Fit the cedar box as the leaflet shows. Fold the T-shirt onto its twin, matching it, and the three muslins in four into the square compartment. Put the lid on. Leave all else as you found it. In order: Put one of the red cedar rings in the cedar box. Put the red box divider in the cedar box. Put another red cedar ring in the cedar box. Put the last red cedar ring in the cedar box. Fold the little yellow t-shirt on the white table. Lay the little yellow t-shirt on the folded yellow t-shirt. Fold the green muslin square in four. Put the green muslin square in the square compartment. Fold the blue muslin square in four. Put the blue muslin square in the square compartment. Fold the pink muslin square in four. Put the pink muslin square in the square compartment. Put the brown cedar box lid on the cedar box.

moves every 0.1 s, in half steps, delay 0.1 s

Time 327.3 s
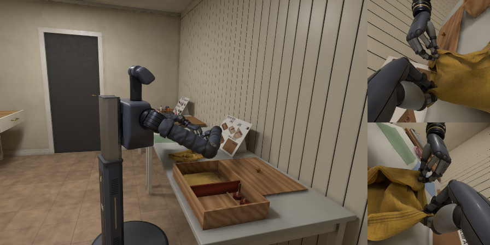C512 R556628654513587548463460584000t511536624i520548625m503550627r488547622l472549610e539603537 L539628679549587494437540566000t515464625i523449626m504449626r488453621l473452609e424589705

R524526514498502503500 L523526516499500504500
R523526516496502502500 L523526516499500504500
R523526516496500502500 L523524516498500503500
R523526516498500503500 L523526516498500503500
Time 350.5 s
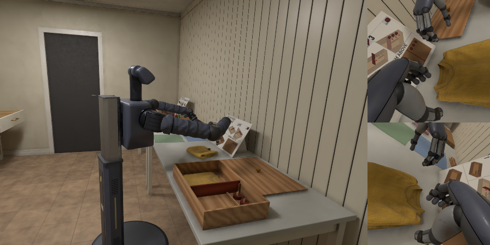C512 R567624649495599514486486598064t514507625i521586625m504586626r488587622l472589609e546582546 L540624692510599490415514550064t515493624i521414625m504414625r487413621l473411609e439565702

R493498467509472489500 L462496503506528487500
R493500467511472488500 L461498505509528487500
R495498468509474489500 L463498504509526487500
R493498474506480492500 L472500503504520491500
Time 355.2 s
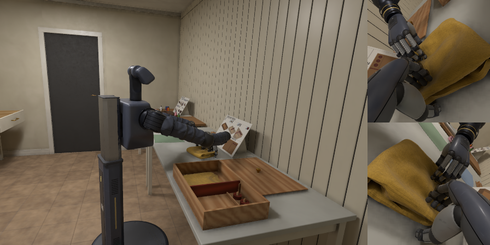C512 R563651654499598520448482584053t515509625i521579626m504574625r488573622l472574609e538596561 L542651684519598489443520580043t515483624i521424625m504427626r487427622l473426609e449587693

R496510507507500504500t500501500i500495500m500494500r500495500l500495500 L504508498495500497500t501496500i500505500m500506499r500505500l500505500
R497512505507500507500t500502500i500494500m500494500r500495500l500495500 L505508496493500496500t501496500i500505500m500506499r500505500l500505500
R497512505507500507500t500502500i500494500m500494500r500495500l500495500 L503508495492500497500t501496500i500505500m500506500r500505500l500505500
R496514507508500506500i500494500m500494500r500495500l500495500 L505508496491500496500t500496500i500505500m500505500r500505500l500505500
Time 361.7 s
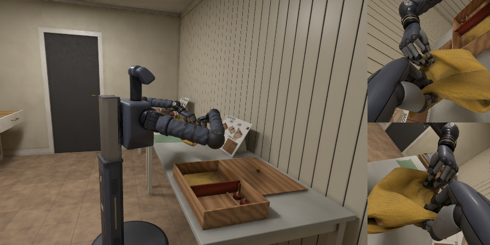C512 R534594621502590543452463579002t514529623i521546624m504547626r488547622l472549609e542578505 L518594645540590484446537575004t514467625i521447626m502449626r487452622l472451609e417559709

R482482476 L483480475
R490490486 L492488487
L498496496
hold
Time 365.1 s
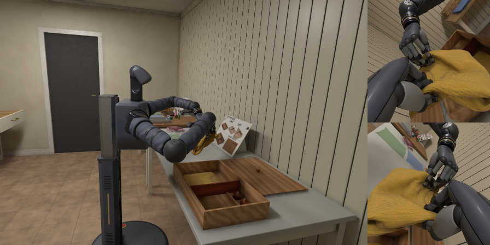C512 R539591560521590538494463593002t513529623i521546624m504548626r488547622l472549609e495577454 L536591589529590468487537592003t516466625i521447627m502450626r487453622l472451609e481556695

E478499
E460499
E456499
E469500
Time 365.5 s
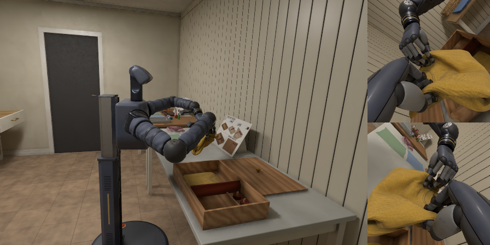C512 R539591560521590538494463593002t513529623i521546624m504548626r488547622l472549609e495577454 L536591588529590468487537592003t516466625i521447627m502450626r487453622l472451609e481556695

hold
hold
hold
hold
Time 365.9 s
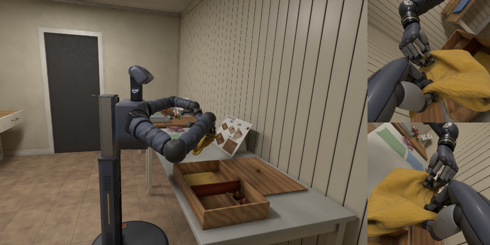C512 R539591560521590538494463593002t513529623i521546624m504548626r488547622l472549609e495577454 L536591588529590468487537592003t516466625i521447627m502450626r487453622l472451609e481556695

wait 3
R499502488500498500500 L497502488500498500500
R498506474500496500500 L494506474500496500500
R499510458500494500500 L491510459500494500500
R498512446500494500500 L490512447500494500500
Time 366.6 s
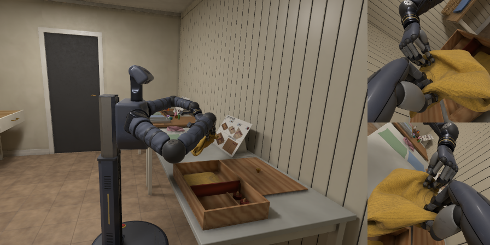C512 R539592556520590538492463592002t513529623i521546624m504548626r488547622l472549609e491578451 L535592585529590468485537592003t516466625i521447627m502450626r487453622l472451609e484553692

R498514444498492500500 L487512443502494500500
R498514444498492500500 L488512445502492500500
R498514444500492500500 L488514445500492500500
R496514444500492500500 L488514445500492500500
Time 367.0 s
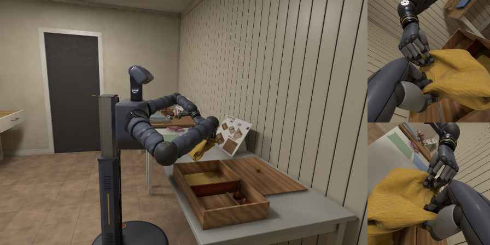C512 R538595544518590539486463592002t513529623i521546624m504548626r488547622l472549609e483578446 L533595572531591471480536591003t516466625i521447627m502450626r487453622l472451609e492549683

R498514446498492500500 L490514445500490500500
R498516446498492500500 L490512445500490500500
R498518448498492500500 L490516449500492500500
R496522454498494500500 L490520453500494500500
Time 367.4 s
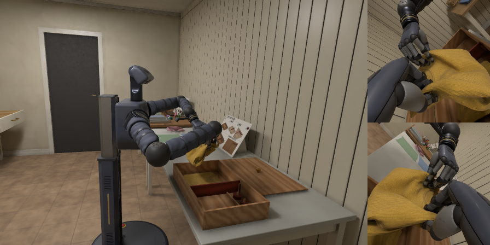C512 R537598532516590539480464591002t513529623i521546624m504548626r488547622l472549609e477577443 L530598560532591473474536590003t516466625i521447627m502450626r487453622l472451609e501556673

R497530464498494500500 L493526460500494498500e527530458
R500534472 L494532470502494500500
R501536482498498500500 L496536480
R499538490496498500500 L497538488
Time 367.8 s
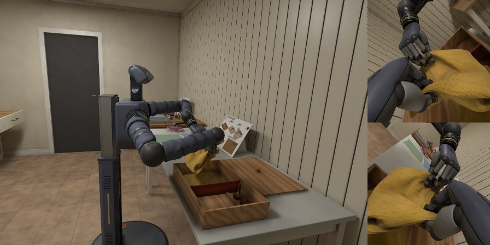C512 R537605524515591539477465591002t513529623i521546624m504548626r488547622l472549609e473577442 L529605552533591475471535589003t515466625i521447627m502450626r487453622l472451609e505563666

R500536496 L498536494502500500500
R498534500 L498536498
R498534500498500498500 L500536500
R500534500 L500534500502500500500
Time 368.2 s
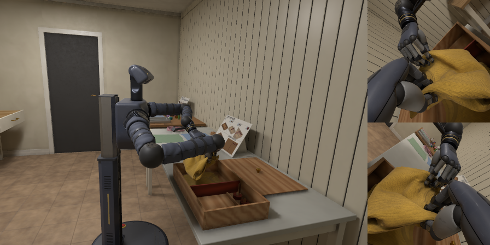C512 R537613523515591538476466591002t513529623i521546624m504548626r488547622l472549609e473579442 L528613551533591476470534589003t515466625i521447627m502450626r487453622l472451609e506570664

R502532502498500500500 L502532502502500502500
R504532504496500500500 L504532502502500502500
R508530503496500500500e512504505 L506532504502500504500
R510528503496500502500 L508528503502500504500
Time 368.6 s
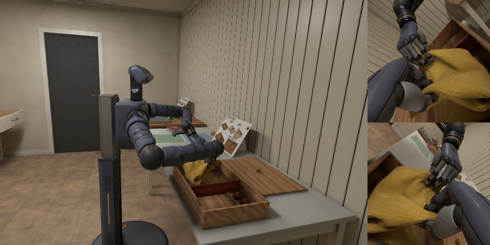C512 R538621523515592536476468592002t513529623i521546624m504548626r488547622l472549609e474580443 L529620551532592478470532590003t515466625i521447627m502450626r487453622l472451609e506574664

R512524505496500502500 L512524505502500504500e502496498
R513522507494498502500 L514524505502502504500
R514520505494498502500 L514522505502502506500
R514520505494500502500 L514520505502500506500
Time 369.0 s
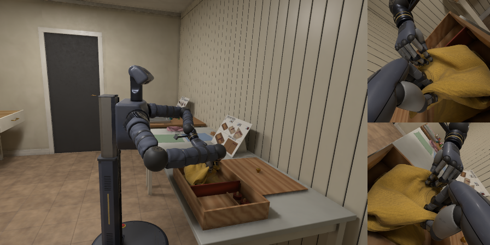C512 R540626524513594533476471592002t513529623i521546624m504548626r488547622l472549609e478583445 L532626552529593479470530591003t515466625i521447626m502450626r487453622l472451609e506573663

R515520507494500502500 L516520505502500506500
R513520507494498502500 L514520505504502506500
R512520505494498502500 L512520505504502506500
R512520505494500502500 L512520505502500506500
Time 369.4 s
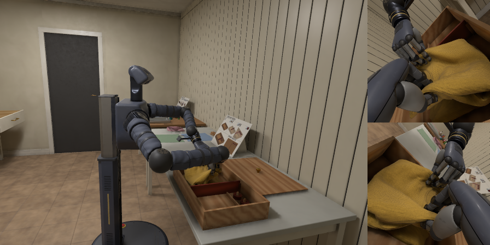C512 R543631526510595529475474593002t513529623i521546624m504548626r488547622l472549609e483586448 L535631553525595481470526592003t515466625i521447626m502450626r487453622l472451609e507572662

R510520503494500502500 L510520505502500506500
R510518503494498504500 L510520503502502506500
R510518503494498504500 L510520503502502506500
R508520505494500502500 L510518503502500506500
